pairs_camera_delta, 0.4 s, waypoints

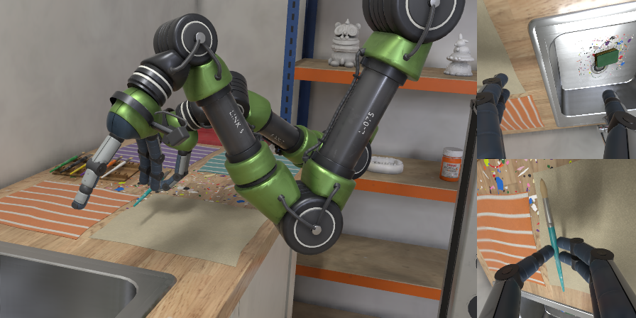R -164 45 1115, -38 86 35, 88 45 -16, 3, tips 0 -11 145, 12 8 146, -12 10 146. L -176 43 812, -29 90 33, -50 15 -85, 126, tips 0 75 145, 12 -74 147, -12 -74 147. Base. Camera 1330, 5 -96 -27

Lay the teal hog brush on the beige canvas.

R: position x=+3 y=+22 z=-28 rotation rx=-0.4 ry=+0.0 rz=+0.1 grip=-3 thumb thumb_x=+0 thumb_y=+9 thumb_z=-4 index index_x=+0 index_y=-8 index_z=-3 middle middle_x=+0 middle_y=-6 middle_z=-2 | L: position x=+0 y=+0 z=+0 rotation rx=+0.0 ry=+0.0 rz=+0.1 | base forward=+0 left=+0 turn_left=+0.0
